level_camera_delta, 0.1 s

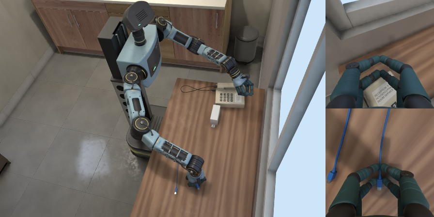R -9 1406 561, -2 100 5, 94 0 34, 1, tips 19 -8 131, 19 9 131, -19 13 131, -19 -14 131. L 339 1318 1039, 52 71 -48, -68 1 -73, 0, tips 19 6 129, 19 -5 128, -19 -5 128, -19 6 128. Base. Camera 1422, -10 80 59, 99 13 0

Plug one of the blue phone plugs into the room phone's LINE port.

R501497500501500500499t500504500i500496500m500500499r500501500 L500500499500500500500t500502501i500497501m500497501r500502501 B500500500
